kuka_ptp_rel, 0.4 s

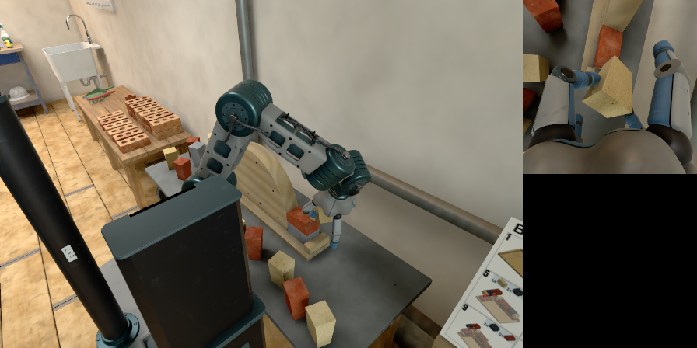R joints 90 61 21 111 -47 57 7, -105 -439 198, 44 -22 -87, -49 -87 -3, 51, tips 0 -34 156, 97 0 156, 0 36 157, -97 0 156. Torso joints 591. Base. Camera -572 113 821, 68 -48 -56, -61 -79 -7

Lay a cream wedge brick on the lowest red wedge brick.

PTP_REL {A1 1.43, A2 -1.79, A3 2.67, A4 -1.75, A5 -3.58, A6 1.20, A7 -0.84}
GRIP(36.5)
